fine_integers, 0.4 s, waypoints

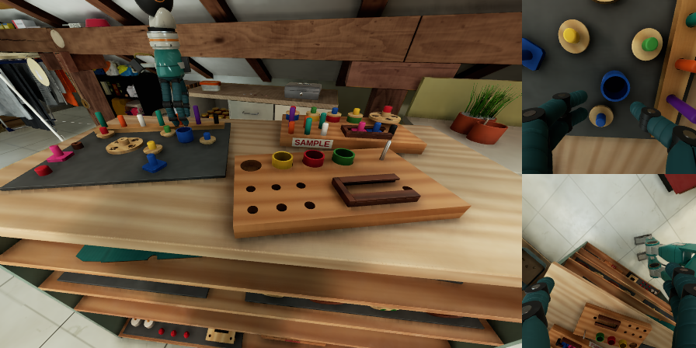R 360 -295 335, 0 1 -100, -98 21 0, 126, tips 0 -75 146, 12 74 147, -12 74 147. L 355 553 84, 0 0 -100, 62 79 0, 50, tips 0 34 145, 12 -33 147, -12 -33 147. Base. Head 46 36. Camera 169 63 239, 56 58 -59, 72 -70 0
35980,-29464,33532,-19761,24353,158,12610,0,-7489,14558,1151,7364,14674,-1152,7364,14674,35513,55268,8443,10268,29683,20,4983,0,3384,14533,1152,-3315,14680,-1152,-3304,14672,0,0,0,7996,6267

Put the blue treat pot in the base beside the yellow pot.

36007,-29460,33522,-19766,24358,155,12610,0,-7487,14560,1152,7360,14675,-1152,7360,14675,35149,56844,6738,10273,29708,115,4982,0,3412,14537,1152,-3247,14691,-1151,-3235,14682,-12,-1,1,7982,6260
